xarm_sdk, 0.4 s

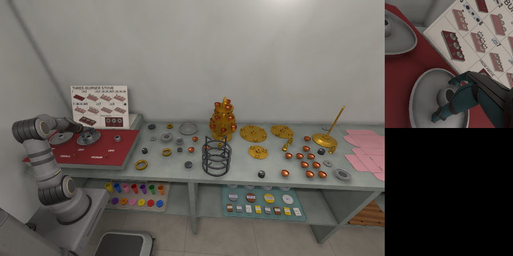R 503 171 950, -3 0 -100, 100 0 -3, 74, tips 12 4 107, 18 87 105, 3 95 100. Base. Camera -298 -625 1678, 78 9 -61, 8 -100 -4
arm.set_servo_cartesian([502.7, 171.0, 949.8, -178.1, 0.0, 90.1])
arm.set_gripper_position(785)
arm.move_thumb(12.3, 3.7, 106.7)
arm.move_index(17.7, 86.9, 104.7)
arm.move_middle(3.5, 94.6, 100.4)
base.move(0.0, 0.0, 0.0)

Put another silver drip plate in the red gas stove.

arm.set_servo_cartesian([504.3, 171.0, 956.0, -177.3, 0.2, 90.1])
arm.set_gripper_position(850)
arm.move_thumb(12.6, -5.4, 104.4)
arm.move_index(17.7, 85.2, 105.8)
arm.move_middle(3.5, 93.4, 102.1)
base.move(0.0, 0.1, 0.0)
